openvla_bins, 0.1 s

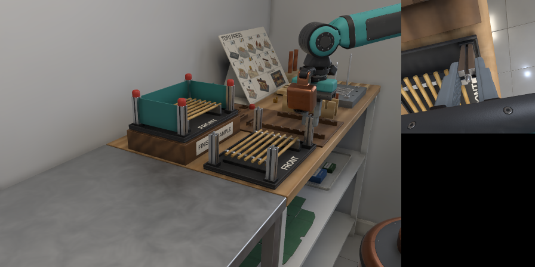R 307 -35 1050, 1 93 36, 83 19 -53, 19. Base. Camera 439, -1 -93 -36

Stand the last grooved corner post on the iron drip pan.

128 128 128 128 128 128 1 128 128 128
